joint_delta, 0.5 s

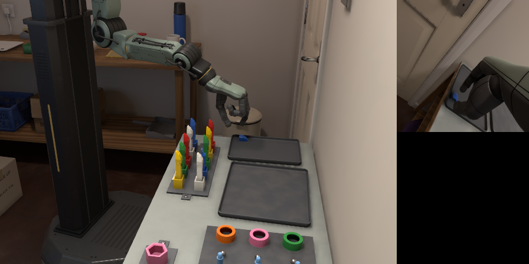R joints 16 -6 97 21 -49 -36, 557 -61 66, 16 -4 -99, 97 19 15, 13, tips 19 33 149, 21 79 150, 8 52 90, -13 49 80. Torso joints 782. Base. Camera 864 -1290 617, -30 85 -42, 94 34 1

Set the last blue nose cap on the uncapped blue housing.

R563597410664298103500t500500500i500500500m500500499r500500500
